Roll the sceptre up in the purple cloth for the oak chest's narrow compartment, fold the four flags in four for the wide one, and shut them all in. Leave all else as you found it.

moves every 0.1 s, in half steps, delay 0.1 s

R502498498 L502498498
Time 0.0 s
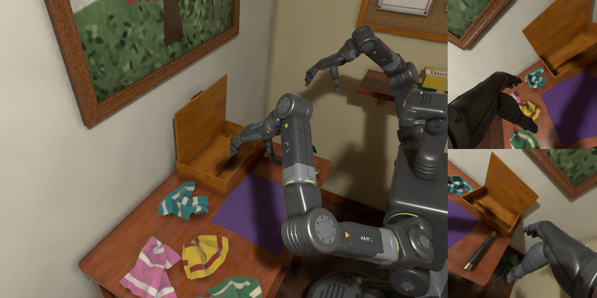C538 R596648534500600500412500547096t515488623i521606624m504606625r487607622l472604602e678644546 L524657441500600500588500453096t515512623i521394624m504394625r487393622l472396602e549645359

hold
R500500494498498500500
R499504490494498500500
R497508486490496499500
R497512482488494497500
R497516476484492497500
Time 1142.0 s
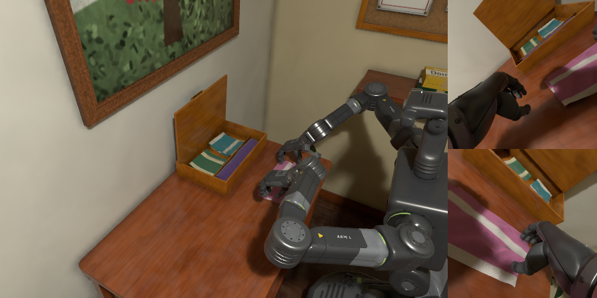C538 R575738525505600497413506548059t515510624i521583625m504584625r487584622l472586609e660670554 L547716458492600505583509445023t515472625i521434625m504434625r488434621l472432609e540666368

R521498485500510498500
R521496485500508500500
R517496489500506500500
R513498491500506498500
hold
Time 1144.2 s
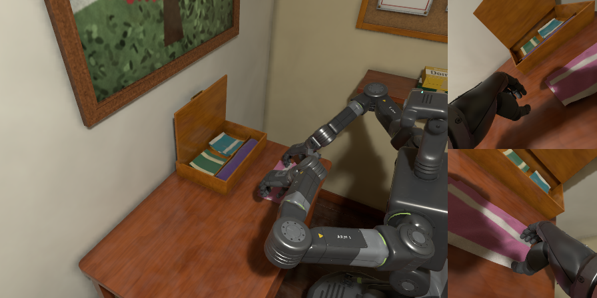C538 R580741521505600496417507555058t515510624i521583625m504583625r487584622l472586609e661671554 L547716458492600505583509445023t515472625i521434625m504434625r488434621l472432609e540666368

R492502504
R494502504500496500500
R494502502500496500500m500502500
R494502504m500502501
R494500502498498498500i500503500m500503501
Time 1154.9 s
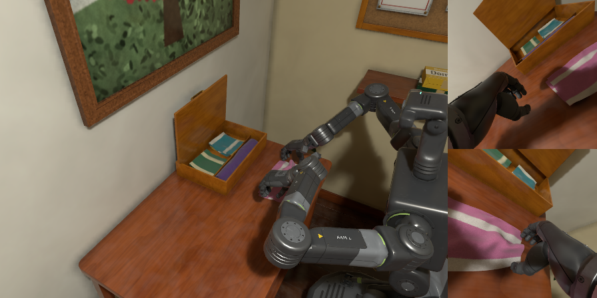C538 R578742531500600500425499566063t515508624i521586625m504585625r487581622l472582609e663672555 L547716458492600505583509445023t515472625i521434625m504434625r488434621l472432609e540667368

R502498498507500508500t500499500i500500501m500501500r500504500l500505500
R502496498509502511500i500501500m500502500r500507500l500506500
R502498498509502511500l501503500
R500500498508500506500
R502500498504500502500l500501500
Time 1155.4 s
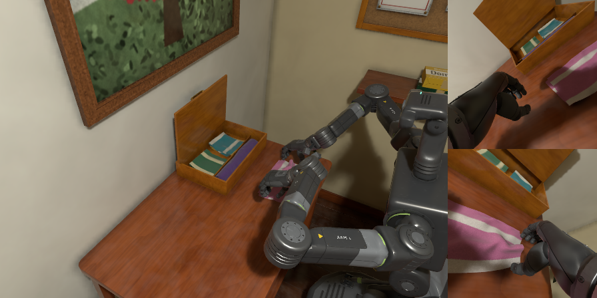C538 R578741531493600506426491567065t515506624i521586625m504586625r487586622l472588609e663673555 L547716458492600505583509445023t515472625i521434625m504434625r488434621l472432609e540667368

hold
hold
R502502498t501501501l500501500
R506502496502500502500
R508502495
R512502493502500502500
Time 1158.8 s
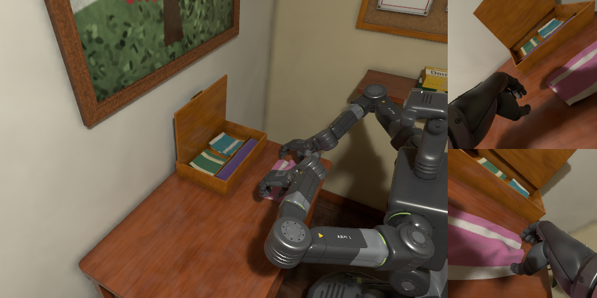C538 R576739530488599511426484566065t515507624i521587625m504587625r487587622l472589609e661673555 L547716458492600505583509445023t515472625i521434625m504434625r488434621l472432609e540666368

R504506496
R508504495
R510502493
R512502493
R512502493
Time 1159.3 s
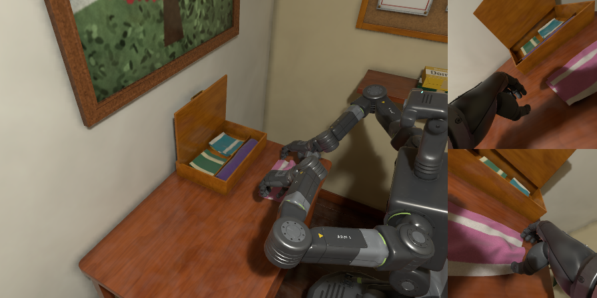C538 R577740529488599511426484566063t515509624i521587625m504587625r487587622l472589609e661673555 L547716458492600505583509445023t515472625i521434625m504434625r488434621l472432609e540666368

R512502493t500497500
R512502493
R512502493t500496500
R510502495
R508502495t499495500
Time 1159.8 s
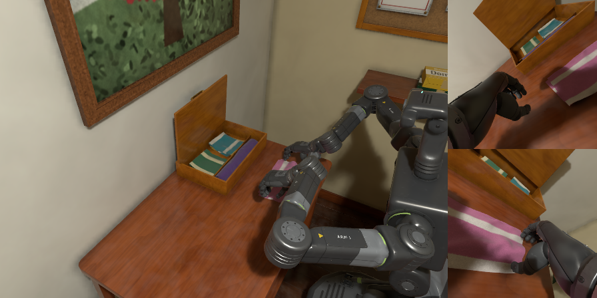C538 R580740528488599511426484566063t515509624i521587625m504587625r487587622l472589609e663674555 L547716458492600505583509445023t515472625i521434625m504434625r488434621l472432609e540666368

R506502496t499495500
Rt499495500
Rt499495500
hold
R504498498t499495500e496492498 L500498496
R504484498 L495496488500498500500
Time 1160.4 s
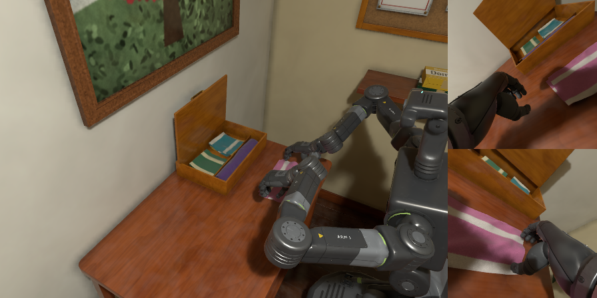C538 R581740527488599510427484566065t515507625i521587625m504587625r487587622l472589609e663674555 L547716458492600505583509445023t515472625i521434625m504434625r488434621l472432609e540666368

R500466496t500497500 L487492477500496502500
R495458492502492500500t500501500 L480486463500494502500
R491464487500482498500t501503500 L473486452500492500500
R491474487498474496500t501504500 L469486448500492500500
R491482489498470496500 L469484450500492500500
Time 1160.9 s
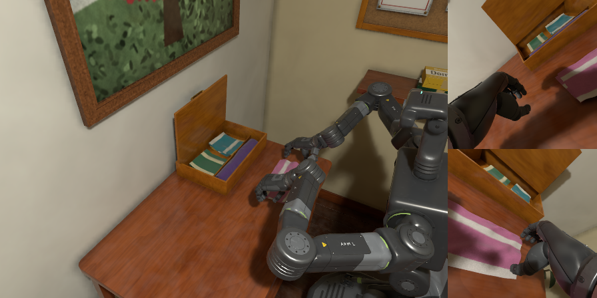C538 R580733526488599509421485559067t515505624i521587625m504587625r487587622l472589609e665670555 L542714449492600505586510450023t515472625i521434625m504434625r488434621l472432609e541667360

R491486489500468496500 L471484450500492502500e515494447
R491488489500468498500 L471484450500492502500
R491488489498468498500 L471486450500492502500
R491488487498468496500e514490501 L469486450500492500500
R489488487498468496500e504488498 L469486450500492500500
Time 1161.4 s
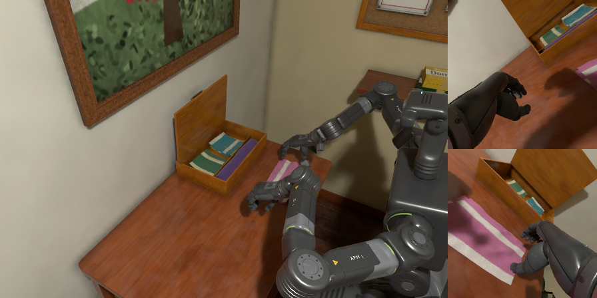C538 R577730523490599505407489534065t515507624i521587625m504587625r487587622l472589609e670669555 L533710436490599504589511456023t515472625i521434625m504434625r488434621l472432609e545667346

R489490487498468496500e504490500 L469488450502492500500
R489490487498468496500e500494500 L467492450500492500500
R489488487498468496500e496492500 L465490450500492502500
R489488487498468496500e492490500 L467492450500492502500
R489490487498468498500 L469494452500494500500
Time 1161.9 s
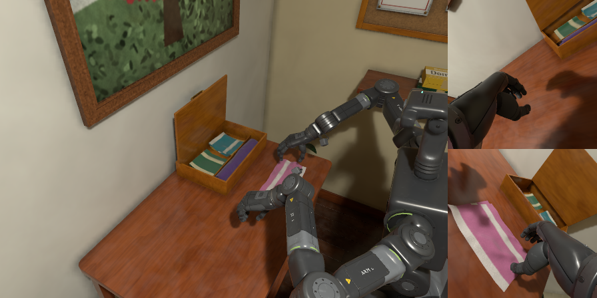C538 R574728520493600501400493505065t515507624i521587625m504587625r487587622l472589609e670667554 L524708423490599504592511463023t515472625i521434625m504434625r488434621l472432609e551669334

R493490488498474498500 L474496460500496500500
R495492492500482498500 L480496471500496500500
R496494496500490500500 L489496485
hold
hold
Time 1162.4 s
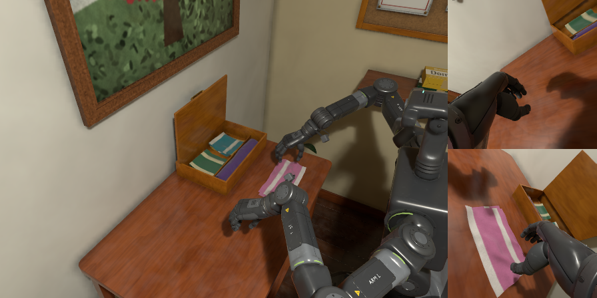C538 R571726517495600500401495487065t515507624i521587625m504587625r487587622l472589609e668665554 L519707416490599504593511466023t515472625i521434625m504434625r488434621l472432609e555671327

hold
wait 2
R504498500
L504498500
hold
hold
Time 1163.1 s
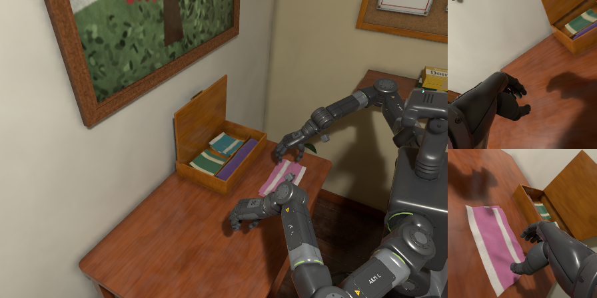C538 R572726518495600500401495488065t515507624i521587625m504587625r487587622l472589609e669666554 L519707416490599504593511466023t515472625i521434625m504434625r488434621l472432609e555671327

hold
R500498496500494500500t500505500i500495500m500495500r500495500l500496500
R496500494500486500500
R495502490500478498500i500494500m500495500r500495500l500496500
R493504486502472498500t500501500i500499500m500500501r500497500l500497500
R493504482502468498500t500509499i500495500m500498500e478498499
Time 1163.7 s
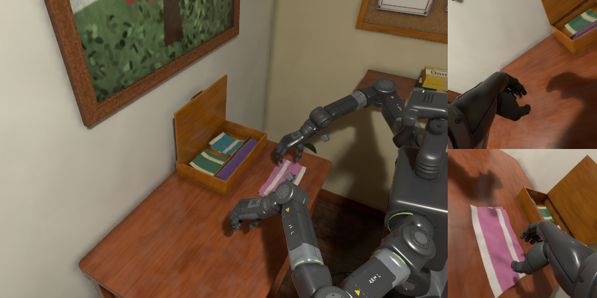C538 R571726516495600499402495479056t515511625i521582625m504582625r487583622l473585609e667666554 L519707416490599504593511466023t515472625i521434625m504434625r488434621l472432609e555671327

R493504484500466498500t500501500i500499500e478500499 L502498500
R493502484500468500500t500506500i500496500e480506499
R493502484500468500500t500497500i500501500e478508499
R493502484500468498500
R493504486502468498500i500502500
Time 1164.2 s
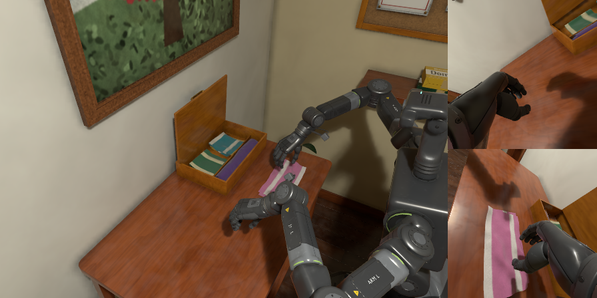C538 R569728512497600499413497451048t515516624i521578625m504580625r487581622l473583609e662667554 L519707416490599504593511466023t515472625i521434625m504434625r488434621l472432609e555671327

R493506486502468498500
R495506486500468498500
R495504486500468498500
R495504488502468500500
R493512484502468500500
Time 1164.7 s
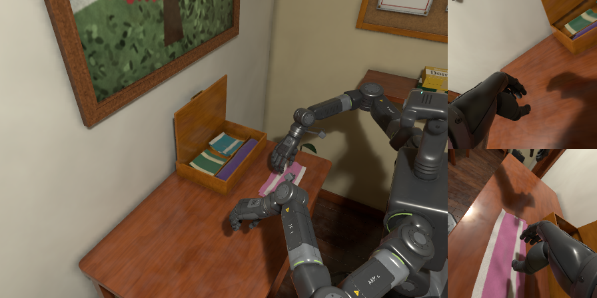C538 R567730508499600499431499427052t515513624i521580625m504580625r487581622l473583609e654670553 L519708416490599504593511466023t515472625i521434625m504434625r488434621l472432609e555671327

R491522481500470498500
R493528484500474498500e466516492
R497530490500480500500e472512492
R500520494e488510497
hold
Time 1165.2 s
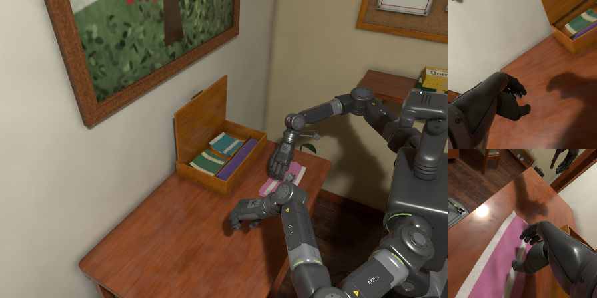C538 R565736504500600500452500413052t515513624i521580625m504580625r487581622l473583609e646675551 L519708416490599504593511466023t515472625i521434625m504434625r488434621l472432609e555671327

R502500500
hold
hold
R502502500
R504506500
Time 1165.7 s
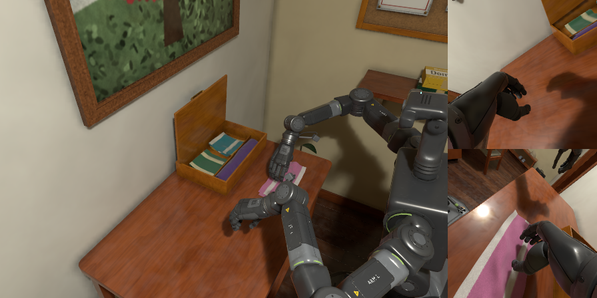C538 R564737504500600500452500412052t515513624i521580625m504580625r487581622l473583609e646675551 L519707416490599504593511466023t515472625i521434625m504434625r488434621l472432609e555671327

R504512502
R506516502 L502498500
R506516502
R506516500
R504514500
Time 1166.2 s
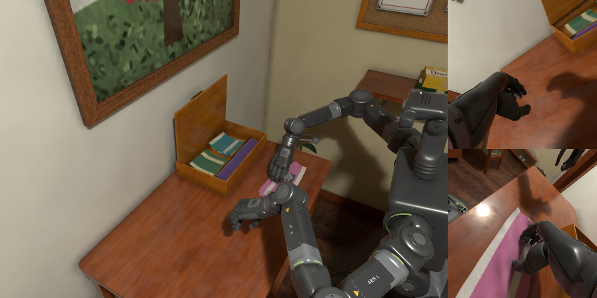C538 R565741505500600500452500412052t515513624i521580625m504580625r487581622l473583609e646677551 L519708416490599504593511466023t515472625i521434625m504434625r488434621l472432609e555672327

R502510500500502500500
hold
R504506502t500501500
hold
Rm500501501
Rt500503500i500497500m500498500r500497500l500498500
Rt500505500i500495500m500495500r500495500l500496500
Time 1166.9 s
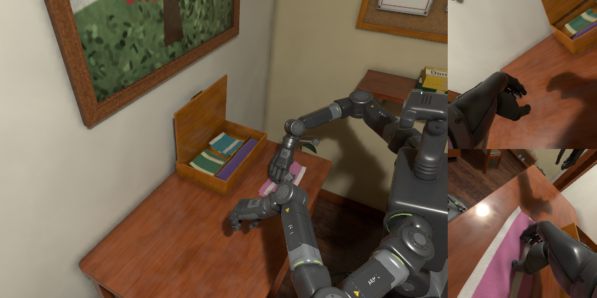C538 R565742505500600500451500413052t515513624i521580625m504580625r487581622l473583609e646678551 L519708416490599504593511466023t515472625i521434625m504434625r488434621l472432609e555672327

Rr500495500l500496500
Ri500495500m500496500r500495500l500496500
Rt500505500i500495500m500496500r500495500l500496500
Rm500496500r500495500l500496500
Rt500505500i500495500m500496500r500495500l500496500
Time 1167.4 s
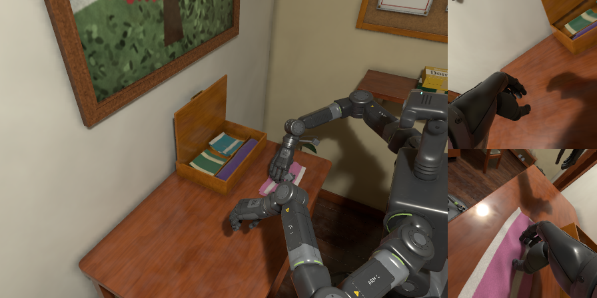C538 R565742505500600500451500413044t515516624i521575625m504574625r487573622l473577609e646678551 L519708416490599504593511466023t515472625i521434625m504434625r488434621l472432609e555672327

Ri500495500m500496500r500495500l500496500
Rt500505500m500496500r500495500l500496500
Rt500505500i500495500m500496500r500495500l500495500
Rt500505500i500495500m500496500r500495500l500495500
Rt500505500i500495500m500496500r500495500l500495500
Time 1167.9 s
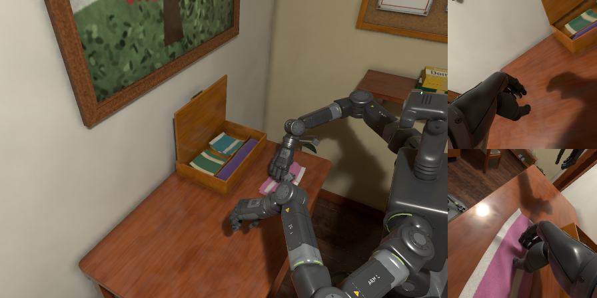C538 R565742505500600500451500413035t515519624i521569625m504568625r488566622l472570609e646678551 L519708416490599504593511466023t515472625i521434625m504434625r488434621l472432609e555672327

Rt500505500i500495500m500496500r500494500l500495500
Rt500506500i500495500m500496500r500494500l500495500
Rt500506500i500495500m500496500r500494500l500494500
Rt500506500i500495500m500496500r500494500l500494500
Rt500507500i500495500m500496501r500494500l500494500
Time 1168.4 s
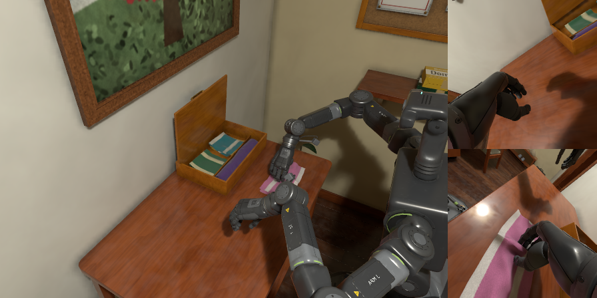C538 R565742505500600500451500413024t515524625i521563626m504562625r487557622l472562609e646678551 L519708416490599504593511466023t515472625i521434625m504434625r488434621l472432609e555672327

Rt500507500i500494500m500496501r500494500l500494500
Rt501508500i500494500m500495500r500494500l500494500
Rt501508500i500494500m500494500r500494499l500494500
Rt501508500i500494500m500494500l501494500
Rt501503499i500493499m500495500
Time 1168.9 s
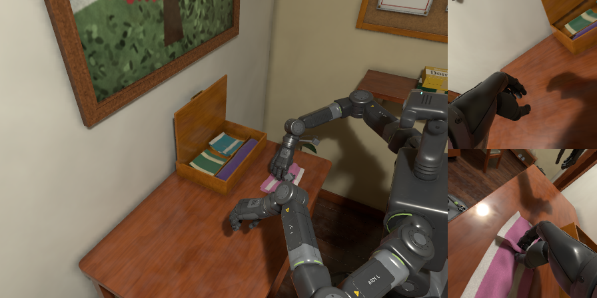C538 R565742505500600500451500413011t515530625i521555626m504555626r487548622l472553610e646678551 L519708416490599504593511466023t515472625i521434625m504434625r488434621l472432609e555672327

Ri500493499m500494500r500499500
Ri500494498m500494499
Rt501511498i500497499m500499499
R504508500t501519496i499495498m500499498
Rt502528491i499493496m500497497
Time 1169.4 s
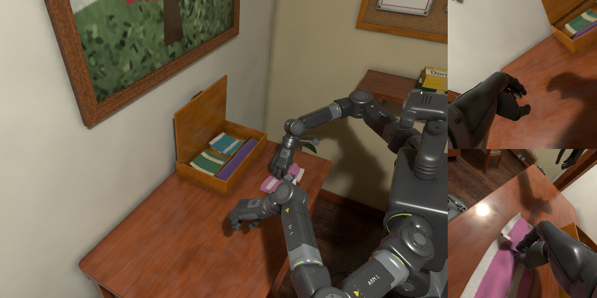C538 R565742505500600500451500413003t515530625i521547625m504549625r487547622l473549610e646678551 L519708416490599504593511466023t515472625i521434625m504434625r488434621l472432609e555672327

Rt503527491i499490496m500495498
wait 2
Rt503526490i499489495m501494497
hold
Ri498488495
hold
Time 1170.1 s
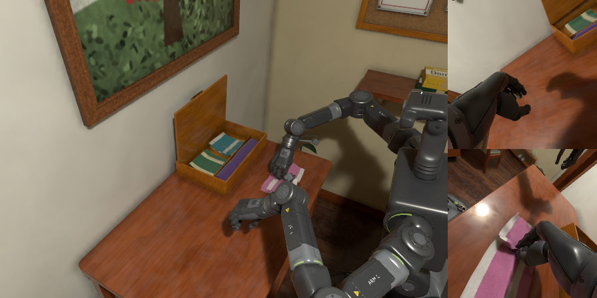C538 R565742505500600500451500413000t515535625i523549625m504550625r487548622l473549610e646678551 L519708416490599504593511466023t515472625i521434625m504434625r488434621l472432609e555672327

hold
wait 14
R504504500
R504498500
R502492500
R502484500
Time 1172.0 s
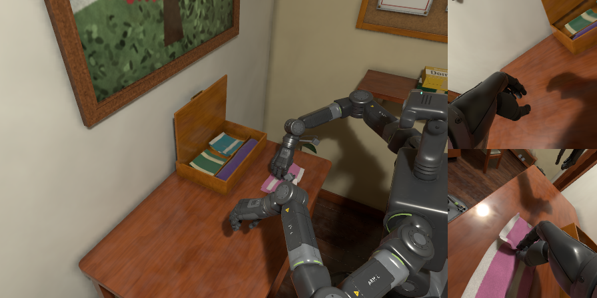C538 R565741505500600500451500413000t514535625i519549625m504550625r487548622l473549610e646678551 L519708416490599504593511466023t515472625i521434625m504434625r488434621l472432609e555672327

R502476500
R502476500e500482498
R502476500e500484498
R502476500
R502478500
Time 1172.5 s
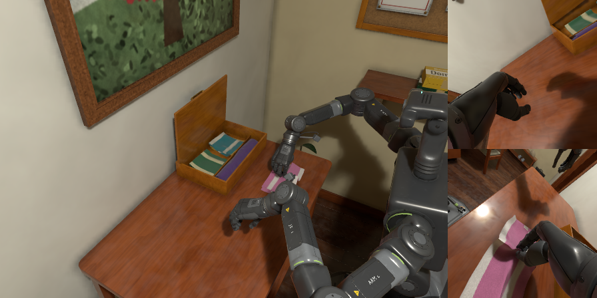C538 R565737505500600500451500413000t514535625i519549625m504550625r487548622l473549610e647675551 L519707416490599504593511466023t515472625i521434625m504434625r488434621l472432609e555671327

R502478500
R502482500
R502486500
hold
hold
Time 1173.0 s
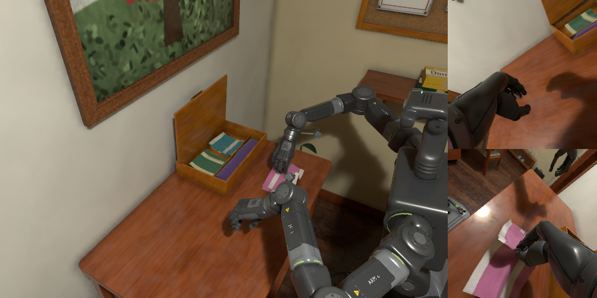C538 R566732505500600500451500413000t514535625i519549625m504550625r487548622l473549610e647673551 L519708416490599504593511466023t515472625i521434625m504434625r488434621l472432609e555671327

hold
hold
R502492498
R502484498
R502476500
R502472500
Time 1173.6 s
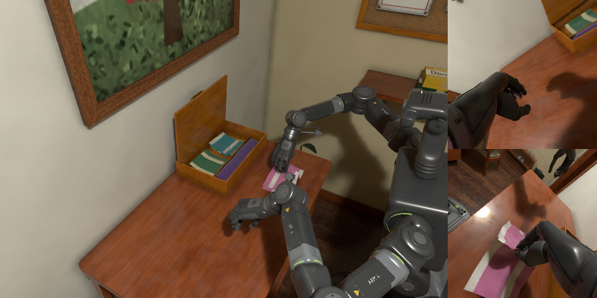C538 R565731505500600500451500413000t514535625i519549625m504550625r487548622l473549610e647673551 L519708416490599504593511466023t515472625i521434625m504434625r488434621l472432609e555671327

R502468500
R502468500
R500468500
R502468500e500484498
R502468500e498478496
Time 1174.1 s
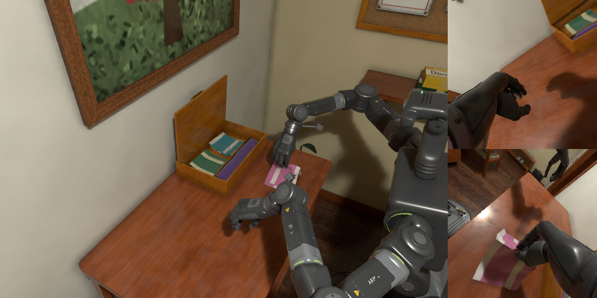C538 R565723505500600500451500413000t514535625i519549625m504550625r487548622l473549610e648670551 L519708416490599504593511466023t515472625i521434625m504434625r488434621l472432609e555671327

R502470498e502486498
R500468498500502500500e500490498
R502470500500504500500e502486498
R500468500500506500500e504484498
R500468500500506500500
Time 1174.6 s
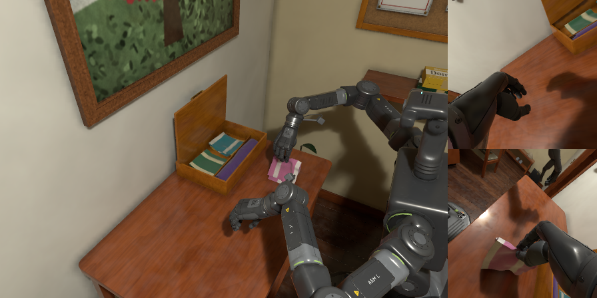C538 R565715505500600500450500413000t514535625i519549625m504550625r487548622l473549610e648666551 L519708416490599504593511466023t515472625i521434625m504434625r488434621l472432609e555671327

R500468500500504500500
R502468500500504500500
R502468498500504500500
R502468500500506500500
R502474500
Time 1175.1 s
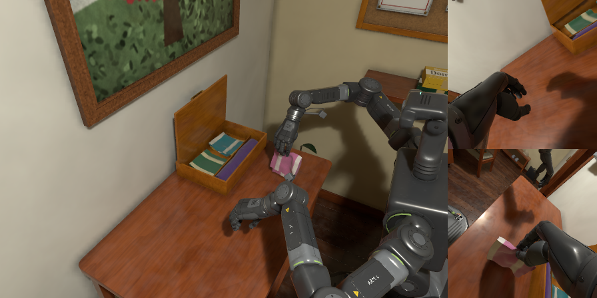C538 R565707505500600500446500416000t514535625i519549625m504550625r487548622l473549610e649663550 L519707416490599504593511466023t515472625i521434625m504434625r488434621l472432609e555672327

R502482500500502500500
hold
R500496500
hold
R502498500
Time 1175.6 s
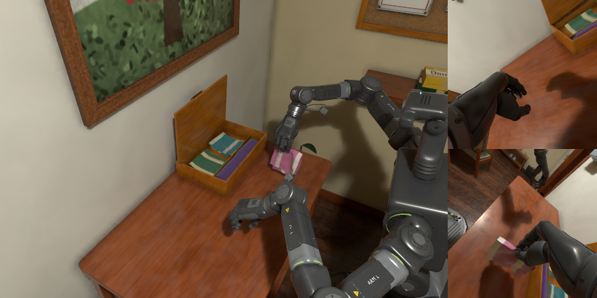C538 R565703505500600500444500417000t514535625i519549625m504550625r487548622l473549610e649661550 L519708416490599504593511466023t515472625i521434625m504434625r488434621l472432609e555672327

hold
hold
hold
hold
hold
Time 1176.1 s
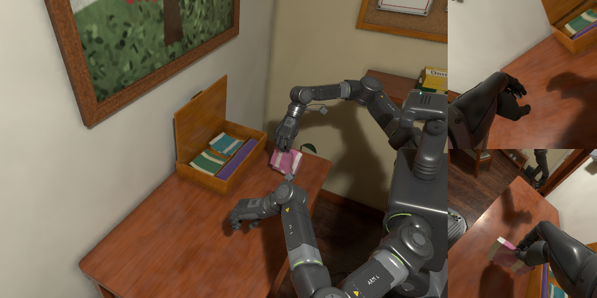C538 R565703505500600500444500417000t514535625i519549625m504550625r487548622l473549610e649662550 L519708416490599504593511466023t515472625i521434625m504434625r488434621l472432609e555672327

hold
hold
hold
hold
hold
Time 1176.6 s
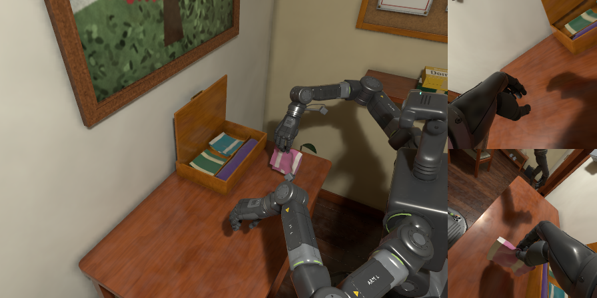C538 R565704505500600500444500417000t514535625i519549625m504550625r487548622l473549610e649662550 L519708416490599504593511466023t515472625i521434625m504434625r488434621l472432609e555672327

hold
R498496500500508500500
R492494500500514500500
R486492499500522502500e500486496
R482492499500528502500e500480494
